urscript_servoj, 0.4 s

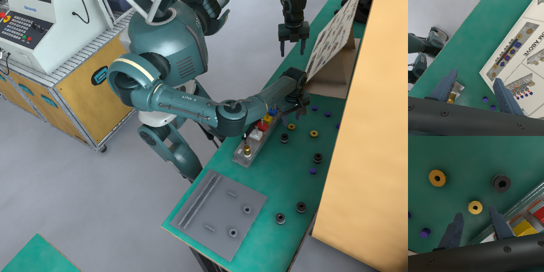R joints 79 -4 -99 71 -98 79 -66, 440 93 52, 0 0 -100, -62 -79 0, 45. L joints 118 80 -122 125 -89 83 -21, 349 339 167, 0 0 -100, 90 43 0, 64. Torso joints 389. Base. Camera 670 -676 961, -43 48 -76, 86 49 -17
servoj([1.3758, -0.0700, -1.7275, 1.2321, -1.7073, 1.3754, -1.1473]) # right
rq_move(150) # right
servoj([2.0548, 1.3897, -2.1294, 2.1774, -1.5496, 1.4546, -0.3680]) # left
rq_move(106) # left
set_torso([0.389])
set_base([0.000, 0.000, 0.0000])

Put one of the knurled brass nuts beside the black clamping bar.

servoj([1.3689, -0.0719, -1.7356, 1.2299, -1.7173, 1.3635, -1.1731]) # right
set_base([0.000, 0.000, 0.0001])
